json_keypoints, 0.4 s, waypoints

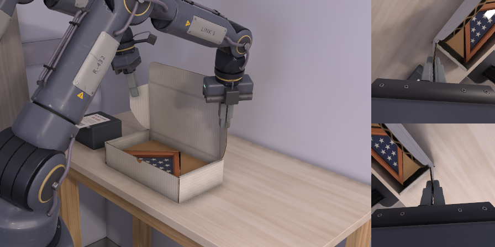R 605 -173 190, 16 17 -97, 83 -56 4, 2. L 604 174 188, 16 -17 -97, -82 -57 -4, 2. Base. Camera -261 -896 598, 67 66 -35, 71 -70 2
{"right": {"points": [585.3, -193.9, 306.6, 595.5, -166.8, 189.7, 613.7, -179.2, 190.4]}, "left": {"points": [584.6, 194.5, 305.1, 594.8, 168.1, 187.9, 612.9, 180.6, 188.8]}, "base": [0.0, 0.0, 0.000]}

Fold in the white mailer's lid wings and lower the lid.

{"right": {"points": [566.5, -179.2, 304.7, 586.8, -155.8, 188.3, 599.3, -171.7, 189.1]}, "left": {"points": [565.8, 180.1, 304.2, 586.2, 157.8, 187.6, 598.6, 173.5, 188.5]}, "base": [-0.1, 0.0, 0.000]}
